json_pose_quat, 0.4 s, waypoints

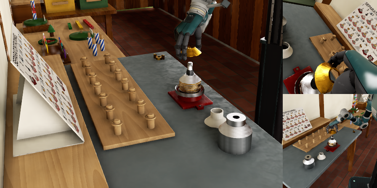R 431 -99 181, 3 4 -100, 100 -2 2, 73, tips 15 2 124, 24 90 125, 6 91 125, -10 41 63, -21 40 57. Base. Camera 1467 656 615, -65 -63 -42, -68 73 -4
{"arm": {"position": [0.431, -0.099, 0.181], "rotation": [0.006, -0.715, -0.698, -0.023], "gripper": 0.073, "thumb": [0.015, 0.002, 0.124], "index": [0.024, 0.090, 0.125], "middle": [0.006, 0.091, 0.125], "ring": [-0.010, 0.041, 0.063], "little": [-0.021, 0.040, 0.057]}, "base": [0.000, 0.000, 0.000]}

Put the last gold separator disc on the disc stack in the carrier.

{"arm": {"position": [0.432, -0.098, 0.142], "gripper": 0.070, "thumb": [0.015, 0.003, 0.125], "index": [0.024, 0.088, 0.125], "ring": [-0.010, 0.040, 0.064]}}
